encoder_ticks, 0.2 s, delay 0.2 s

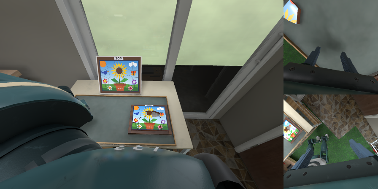R joints -9 132 34 100 -45 99 -150, 362 -316 1281, 0 0 -100, 0 -100 0, 110. L joints 43 111 -94 121 -104 41 88, 182 491 844, 1 0 -100, 95 -31 1, 62. Torso joints 440. Base. Head 32 46. Camera 98 43 1369, 59 37 -72, 53 -85 0
1942,3549,2438,3183,1537,3180,344,110,2540,3306,984,3426,867,2510,3052,62,440,0,0,2048,2411,2571

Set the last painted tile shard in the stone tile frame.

1942,3550,2439,3182,1537,3180,344,110,2558,3389,854,3279,1112,2400,3120,62,440,0,0,2048,2411,2570
